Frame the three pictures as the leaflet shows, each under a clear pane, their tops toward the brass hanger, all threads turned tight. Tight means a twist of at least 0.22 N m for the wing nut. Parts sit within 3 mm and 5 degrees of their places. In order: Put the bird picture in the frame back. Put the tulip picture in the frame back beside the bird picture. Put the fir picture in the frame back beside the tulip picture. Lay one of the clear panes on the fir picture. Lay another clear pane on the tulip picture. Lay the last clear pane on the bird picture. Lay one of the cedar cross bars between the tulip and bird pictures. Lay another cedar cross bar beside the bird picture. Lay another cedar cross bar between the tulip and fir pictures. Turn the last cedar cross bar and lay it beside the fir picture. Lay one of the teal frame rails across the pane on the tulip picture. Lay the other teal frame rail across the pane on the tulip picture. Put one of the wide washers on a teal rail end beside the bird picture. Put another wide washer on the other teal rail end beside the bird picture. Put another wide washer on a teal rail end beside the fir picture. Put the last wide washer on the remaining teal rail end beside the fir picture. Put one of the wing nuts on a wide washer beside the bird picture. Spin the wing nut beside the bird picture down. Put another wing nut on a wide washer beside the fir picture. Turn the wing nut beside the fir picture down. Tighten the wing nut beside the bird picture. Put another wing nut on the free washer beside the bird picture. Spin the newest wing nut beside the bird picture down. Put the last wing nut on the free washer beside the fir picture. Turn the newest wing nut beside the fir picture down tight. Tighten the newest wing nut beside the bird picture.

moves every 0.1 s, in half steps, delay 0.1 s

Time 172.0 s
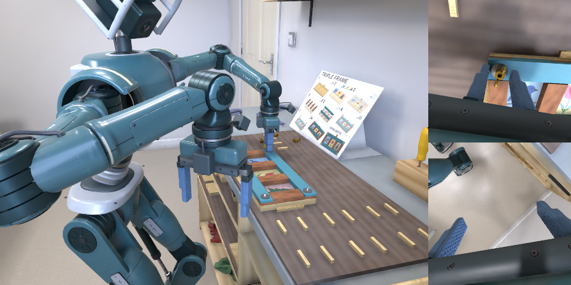C522 R496587380499600500589501455110e438547335 L544619525500600500505500400041e502541584

hold
L499498501
L487496509
L475496517
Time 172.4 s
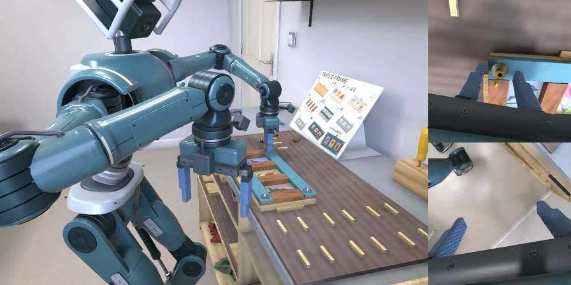C522 R496587380499600500589501455110e438547335 L543618526500600500505500400045e501542585

L473498521
L479500521
L489500526
L497500532
